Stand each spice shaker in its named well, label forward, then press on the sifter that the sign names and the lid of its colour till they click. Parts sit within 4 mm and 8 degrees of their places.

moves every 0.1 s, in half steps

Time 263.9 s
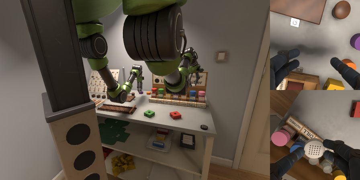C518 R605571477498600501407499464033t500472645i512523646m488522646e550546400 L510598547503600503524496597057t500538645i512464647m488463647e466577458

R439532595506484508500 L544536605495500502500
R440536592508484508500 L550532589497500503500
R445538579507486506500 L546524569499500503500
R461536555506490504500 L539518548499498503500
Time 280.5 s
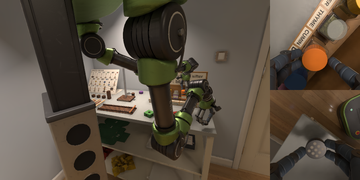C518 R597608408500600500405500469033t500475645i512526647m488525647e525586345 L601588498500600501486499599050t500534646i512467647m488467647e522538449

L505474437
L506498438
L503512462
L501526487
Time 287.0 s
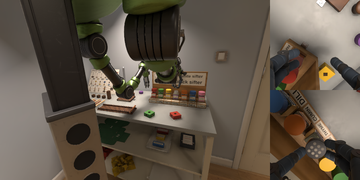C518 R586580501500600500417500445033t500475645i512526647m488524647e541533411 L523585538503600500486500599057t500538646i512463647m488463647e477572462

R497512517 L454556619
R498512505 L462560622502500504500
R500510500 L469560619502500504500
R499504498 L475556612
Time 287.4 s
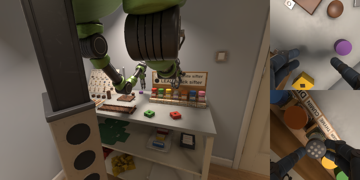C518 R586582505499600500417500444033t500475645i512526647m488524647e541529413 L516595558502600500486500599057t500538646i512463647m488463647e475566472

L481550596501500502500
L486540581
L490530561503500501500
L494520542503500501500
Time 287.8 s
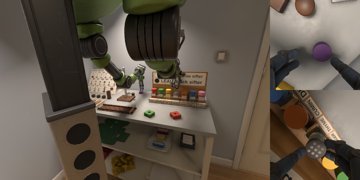C518 R586582505500600501417500444033t500475645i512526647m488524647e541529413 L512604576500600499486501599057t500538646i512463647m488463647e476558481

L496512526
hold
hold
hold
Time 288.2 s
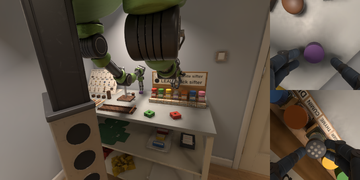C518 R586582505500600501417500444033t500475645i512526647m488524647e541529413 L512606579500600500486500599057t500538646i512463647m488463647e476555484

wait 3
R499498494
R500496491 L503496497
hold
hold
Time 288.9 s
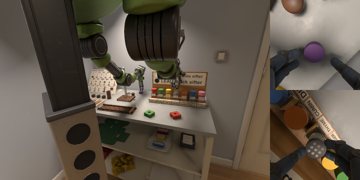C518 R586582505500600501417500444033t500475645i512526647m488524647e541530413 L512606579500600500486500599057t500538646i512463647m488463647e476555484

hold
hold
R498512495 L498518496
R498524495502498499500 L498538496
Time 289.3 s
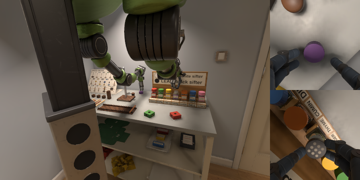C518 R586583505500600501417500444033t500475645i512526647m488524647e541530413 L512607579500600500486500599057t500538646i512463647m488463647e476555484

R498532495 L498550495
R498530495 L500544496t500496500i500504500m500504500
R498526495 L500528496t500495500i500505500m500505500
R498522495 L500514496t500495500i500505500m500505500
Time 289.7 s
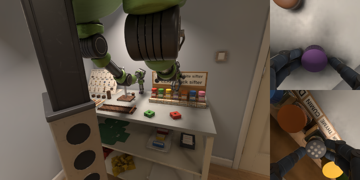C518 R586589505500600501417500444033t500475645i512526647m488524647e541532412 L512615579500600500486500599051t500535646i512467647m488467647e476555484

R499514494 Lt500495500i500505500m500505500
Lt500495500i500505500m500505500
Lt500495500i500505500m500505500
Lt500495500i500505500m500505500
Lt500499500i500501500m500505500
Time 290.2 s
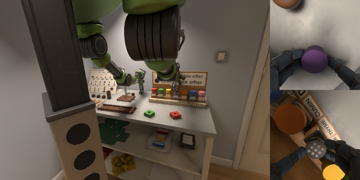C518 R586590504500600501417501444033t500475645i512526647m488524647e541532412 L512615579500600500486500599041t500530646i512471647m488472647e476555483

Lt500497499i500502499m500502499
Lt500493498i500505499m500504499
L499496498m500503499
L499488498m500504499
L498476496
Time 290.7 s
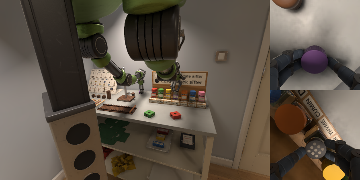C518 R586590504500600501417501444033t500475645i512526647m488524647e541532412 L512615579500600500486500599040t500529645i512471647m488472647e476555483

L498454496m500505499
L498442496
L499450498
hold
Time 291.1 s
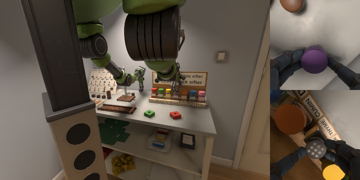C518 R586590504500600501417501444033t500475645i512526647m488524647e541532412 L512607579500600500486500599040t500529645i512471647m488472647e476555483

hold
hold
hold
R498500496t500504499i500497499m500496499
Rt500501500i500499500m500499500
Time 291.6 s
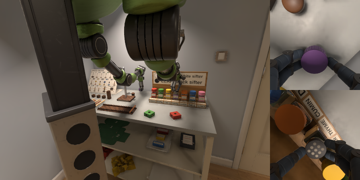C518 R586590504500600501417501444033t500475645i512526647m488524647e541532412 L512606579500600500486500599040t500529645i512471647m488472647e476555484

Rt500499500i500501500m500501500
R498498495t500498500i500502500m500502500
R498482495t500497500i500503500m500504500
R493468490t500496500i500505500m500505500
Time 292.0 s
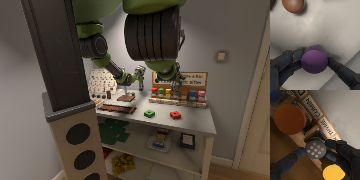C518 R586590504500600501417501444036t500473646i512527647m488526647e541532412 L512606579500600500486500599040t500529645i512471647m488472647e476555484

R472468475t500494500m500505500
R452482460497500499500t500496500
R453502462i500501500
R472512475
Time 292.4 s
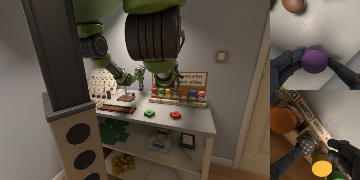C518 R580586500500600501417501444046t500468646i512531647m488531647e537542408 L512606579500600500486500599040t500529645i512471647m488472647e476555484

R489526490
R498536496
R498546496
R498556495t500498501
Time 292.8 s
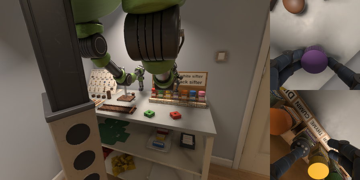C518 R579588500502600502417502444045t500470644i512531647m488531647e536543407 L512606579500600500486500599040t500529645i512471647m488472647e476555484

R497556493t500497502
R497550493t500496502
R494530492t500495503 L503502501
R494510492t500494504
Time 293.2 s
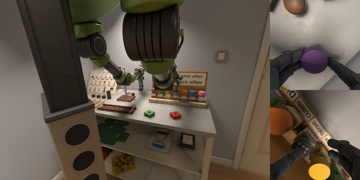C518 R579588500504600504417506444044t500471643i512531647m488531647e536544407 L512606579500600500486500599040t500529645i512471647m488472647e476554484

R496494491t500493504
R500482496
R525484513496500506500t500494502
R547490527
